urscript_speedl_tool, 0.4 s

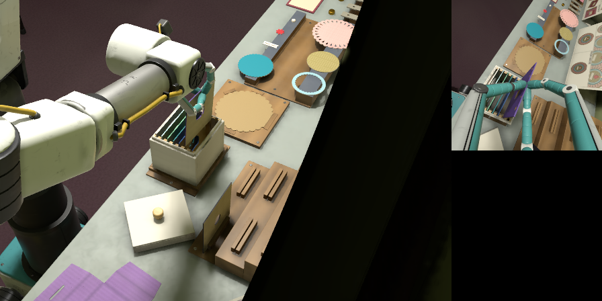R -37 763 820, 29 78 55, 88 1 -48, 0, tips 0 -7 200, 5 3 199, -4 3 199. Base. Camera 978, 1 75 66, 100 -1 0

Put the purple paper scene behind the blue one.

speedl(in_tool([-0.071, 0.000, 0.030, -0.01, 0.24, -0.01]), a=5)
rq_move(250)
set_thumb([0.000, 0.000, 0.000])
set_index([0.000, 0.000, 0.000])
set_middle([0.000, 0.000, 0.000])
set_base([0.000, 0.000, 0.000])
